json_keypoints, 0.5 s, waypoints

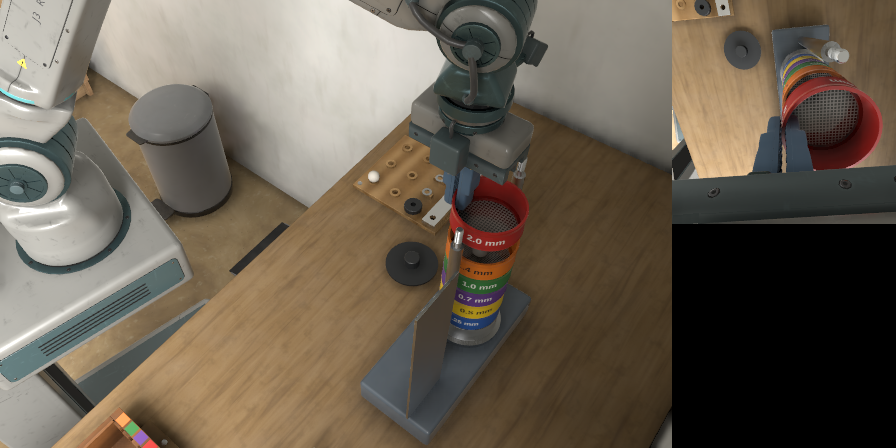R 415 -403 284, 0 0 -100, 22 -98 0, 4. Base. Camera 58 -698 822, 33 51 -79, 80 -60 -5
{"arm": {"points": [414.8, -403.6, 404.0, 412.1, -391.9, 284.1, 417.2, -415.0, 284.0]}, "base": [0.0, 0.0, 0.000]}

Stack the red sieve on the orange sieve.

{"arm": {"points": [414.7, -402.3, 385.1, 412.5, -393.4, 265.0, 417.0, -413.3, 265.2]}, "base": [0.4, 0.0, 0.000]}
